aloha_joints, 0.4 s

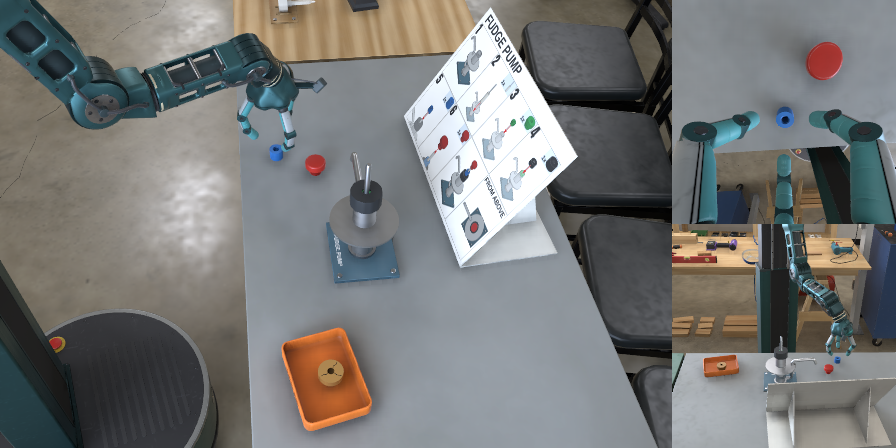R joints -9 16 76 23 -58 142, 518 108 867, 0 0 -100, -76 -65 0, 67, tips 0 -41 152, 36 21 152, -36 21 152. Torso joints 811. Base. Camera 231 -889 1817, 25 59 -77, 93 -37 2
[-0.159, 0.273, 1.321, 0.409, -1.009, 2.477, 0.45, 0.000, -0.041, 0.152, 0.036, 0.021, 0.152, -0.036, 0.021, 0.152, 0.811, 0.000, 0.000, 0.000]

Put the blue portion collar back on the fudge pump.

[-0.157, 0.296, 1.119, 0.467, -0.846, 2.380, 0.20, 0.000, -0.022, 0.148, 0.014, 0.008, 0.146, -0.013, 0.008, 0.145, 0.811, 0.000, 0.000, 0.000]
